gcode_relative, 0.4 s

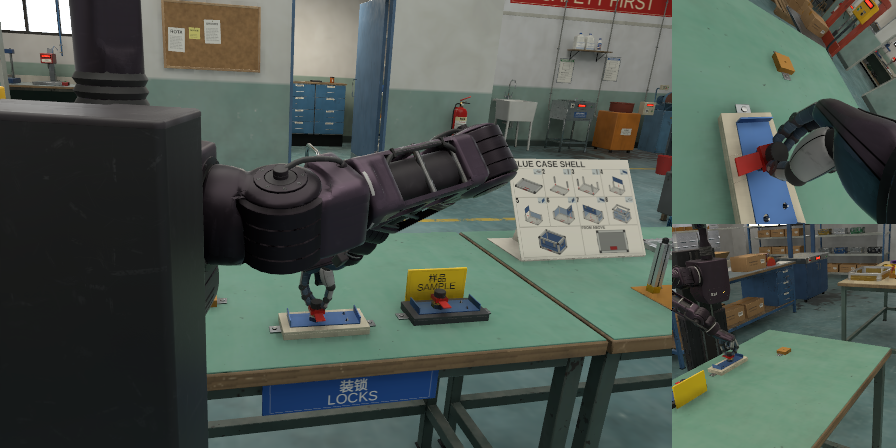R 469 -188 58, 0 0 -100, 54 84 0, 18, tips 12 24 104, 20 54 105, 5 54 105, -8 34 49, -18 34 44. Base. Camera -447 -228 504, 95 1 -30, 3 -100 5

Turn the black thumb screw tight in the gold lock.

G91 G1 X-0.6 Y0.7 Z0.1 A0.1 B0.1 C-15.6 S3.5
M100 (thumb) 0.0 -0.3 0.6
M100 (middle) 0.0 1.0 0.0
M100 (ring) 0.6 1.0 -0.8
